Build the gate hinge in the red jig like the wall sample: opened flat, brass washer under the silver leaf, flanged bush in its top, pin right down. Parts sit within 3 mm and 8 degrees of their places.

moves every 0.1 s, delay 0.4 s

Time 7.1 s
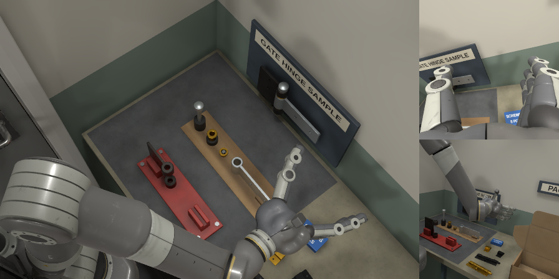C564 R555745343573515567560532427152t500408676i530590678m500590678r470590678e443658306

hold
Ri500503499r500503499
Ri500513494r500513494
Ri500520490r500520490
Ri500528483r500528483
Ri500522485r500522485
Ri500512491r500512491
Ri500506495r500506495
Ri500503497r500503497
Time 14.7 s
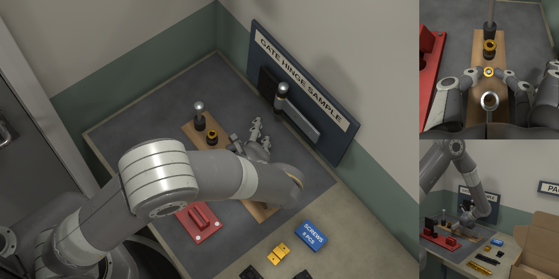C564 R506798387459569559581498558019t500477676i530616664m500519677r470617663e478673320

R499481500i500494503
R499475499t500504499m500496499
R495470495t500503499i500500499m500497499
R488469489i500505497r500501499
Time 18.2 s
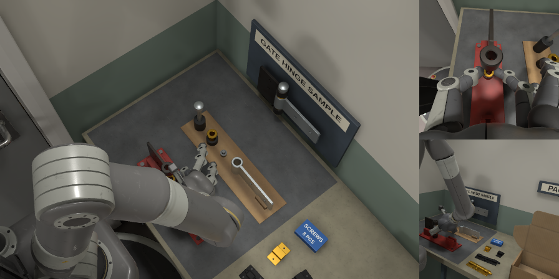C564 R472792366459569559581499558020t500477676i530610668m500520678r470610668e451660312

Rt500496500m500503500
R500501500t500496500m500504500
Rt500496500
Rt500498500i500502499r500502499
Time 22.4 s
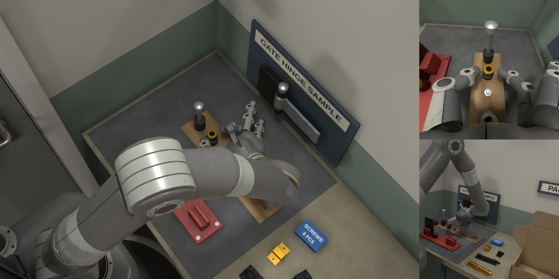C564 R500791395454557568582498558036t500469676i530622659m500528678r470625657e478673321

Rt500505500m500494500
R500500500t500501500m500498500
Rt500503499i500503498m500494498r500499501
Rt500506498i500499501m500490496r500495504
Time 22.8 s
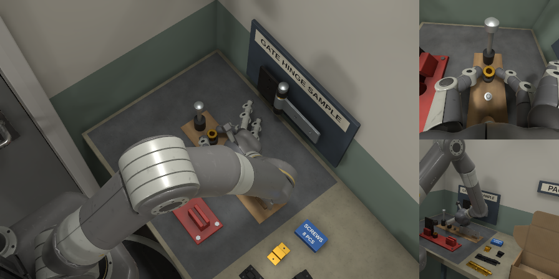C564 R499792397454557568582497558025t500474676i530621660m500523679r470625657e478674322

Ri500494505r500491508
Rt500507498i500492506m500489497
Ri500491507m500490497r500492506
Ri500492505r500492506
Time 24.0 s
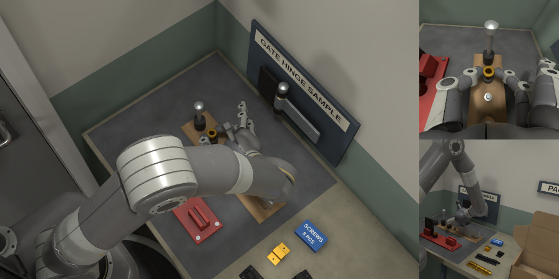C564 R499789397454557568582497558022t500475676i530602674m500521678r470606671e476672321

R517483477i500496502r500496502
R521494472
R524500470
R522501470i500498500r500498501
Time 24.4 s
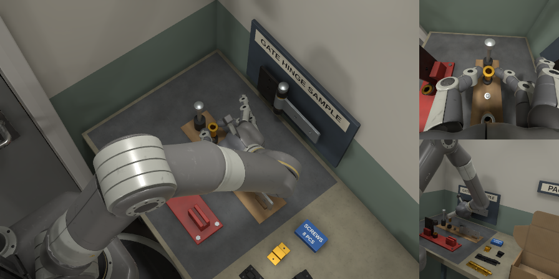C564 R500779395454558568582497557022t500475676i530601674m500521678r470600674e470669319

R518501476
R513502483i500498501
R507504491
R502505496
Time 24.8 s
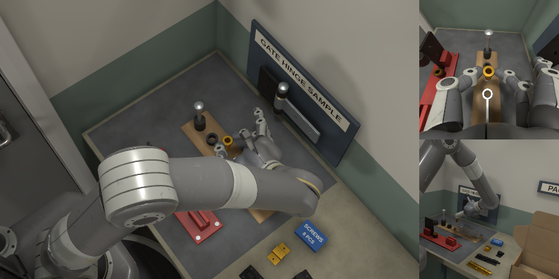C564 R511776381454557568582497557022t500475676i530597675m500521678r470597676e473669314

R500504499
R500503500
hold
hold
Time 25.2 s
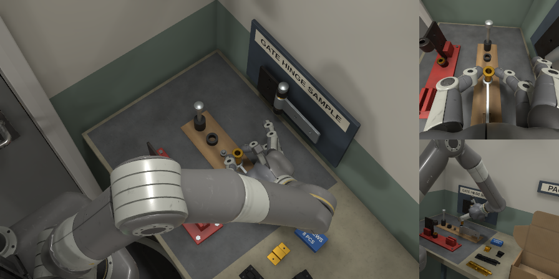C564 R515777376454557568582497558022t500475676i530596676m500521678r470596676e475671312

hold
hold
hold
R501501500500500501500
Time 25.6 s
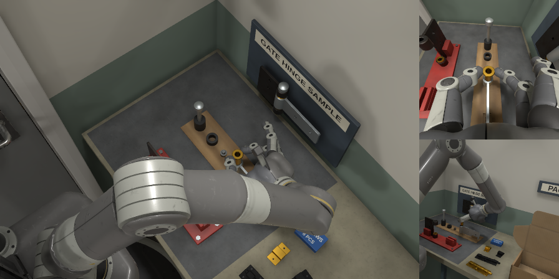C564 R515778376454557568582497558022t500475676i530595676m500521678r470596676e476671312

R501503500500500502500
R501503500
R500503500t500505498i500499500m500493497
Rt500502499i500499500m500497499
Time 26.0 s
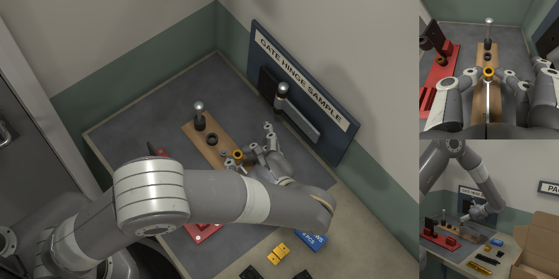C564 R515779376454557568582498558022t500475676i530595676m500521678r470596676e477672312

R500502500t500499500i500501500m500501500
R500502500t500498500i500501500m500502500
Rt500496500m500503500
Rt500495500m500504500
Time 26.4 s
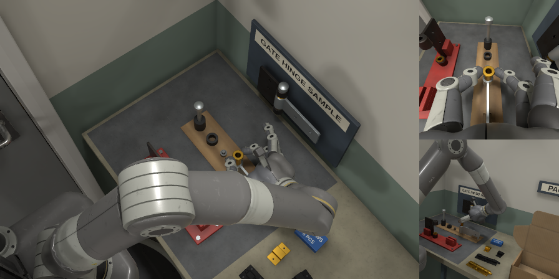C564 R515780376453556568582499558023t500475676i530594677m500521678r470596676e478673312

Ri500514492m500505500r500514492
Rt500499500i500521487r500517490
Ri500520487r500516490
Ri500515489r500516489
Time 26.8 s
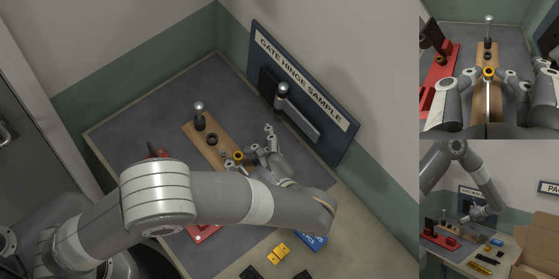C564 R515780376453556568582499558029t500471676i530596676m500524679r470596676e478673313

Ri500510492r500513490
Ri500507494
R500498501498500498500r500504497
R499496501494499496500i500502498r500505496
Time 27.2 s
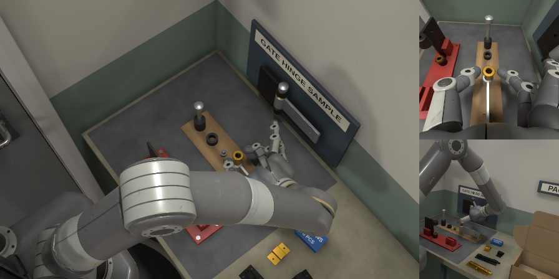C564 R515780376453556568582499558035t500470676i530617663m500528679r470615665e478673313

R498493501490499493500r500504496
R499491501487499491500
R499491501485499490500i500501500r500501499
R499491502485499490500r500504497
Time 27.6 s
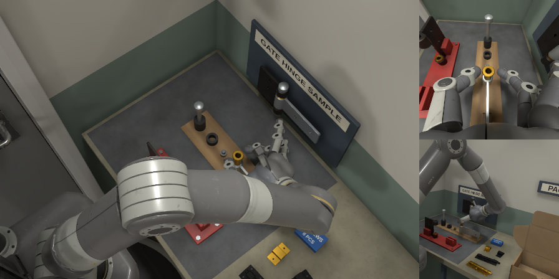C564 R515780376454559566582499558034t500470676i530623658m500528679r470622659e477672313

R498491502485499489500
R497492501485499489500r500502498
R495494500485499489500
R494496499485499489500
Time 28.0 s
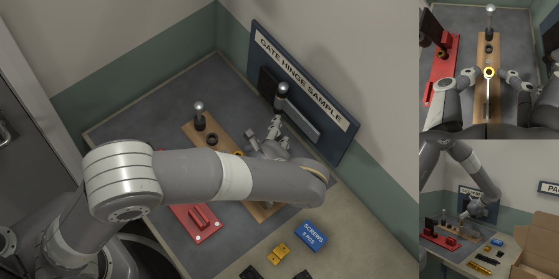C564 R515776376464579550581500559034t500470676i530625656m500528679r470623659e463665317

R492497499485499489500
R491498498485500489500
R491499498486500490500
R491499498486500490500
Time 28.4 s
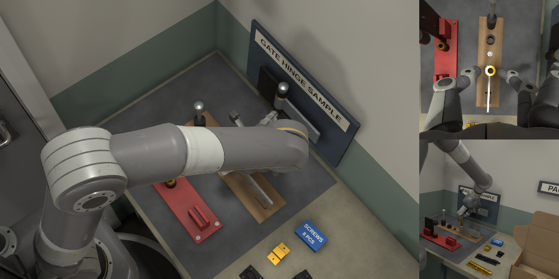C564 R513774375478593530580500560034t500470676i530625657m500528679r470625656e451661319

R493499498489500492500
R495500499492499494500
R497500499495499496500
R499500500497500498500
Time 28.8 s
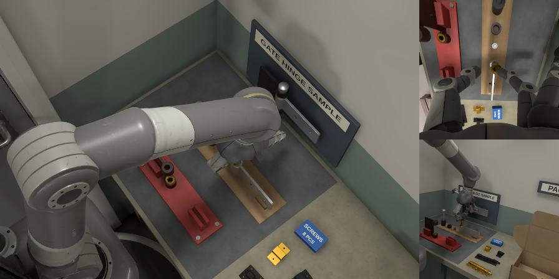C564 R510774374493599509580500560034t500470676i530625657m500528679r470625656e442658319

R499499500
R500500500499500500500
hold
hold
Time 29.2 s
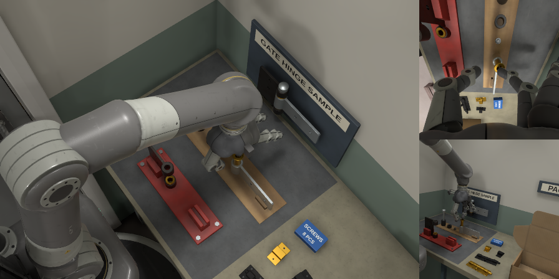C564 R508773373500600501580500560034t500470676i530625657m500528679r470625656e440658319

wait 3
R500504500
R500508500
R500509500
R500508500
